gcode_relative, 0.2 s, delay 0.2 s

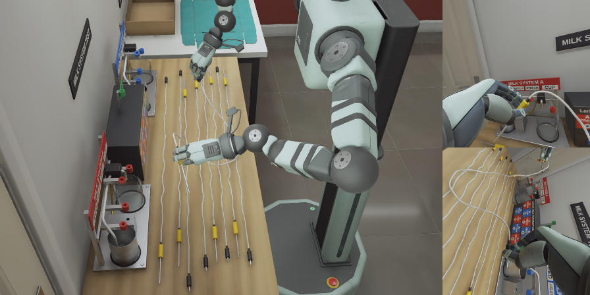R 421 -183 161, 29 -19 -94, 55 83 0, 0, tips 24 33 103, 14 49 105, 5 37 55, -8 32 49. L 476 267 231, 65 -42 -64, -73 -58 -37, 8, tips 12 -29 104, 19 -49 105, 4 -49 106, -9 -36 47. Base. Camera 437 1113 1039, -6 -73 -68, -100 7 1

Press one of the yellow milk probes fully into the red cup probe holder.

T1 G91 G1 X17.5 Y37.9 Z-13.4 A-0.2 B0.1 C6.5 S0.0
T2 G91 G1 X15.0 Y-10.4 Z8.4 A-7.4 B-3.2 C2.4 S0.0
